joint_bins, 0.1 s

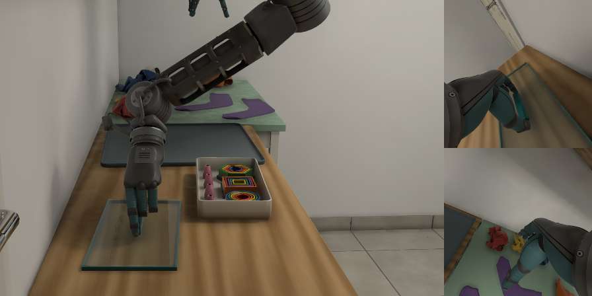R joints 47 86 -62 137 -135 61 -118, 432 -299 349, 1 1 -100, 100 0 1, 96, tips 15 -12 123, 21 106 124, 4 106 125, -13 107 122. L joints 12 53 -33 54 24 -63 109, 373 705 25, 0 1 -100, 20 -98 -1, 46, tips 15 -5 124, 15 -87 125, 6 -43 74, -10 -40 66. Torso joints 546. Base. Camera 71 1656 447, 15 -95 -27, -99 -16 2

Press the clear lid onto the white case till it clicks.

128 128 128 128 128 128 128 255 128 128 128 128 128 128 128 128 128 128 128 128 128 128 128 128 128 128 128 75 128 120 127 128 136 126 128 128 127 128 128 127 128 128 128 128
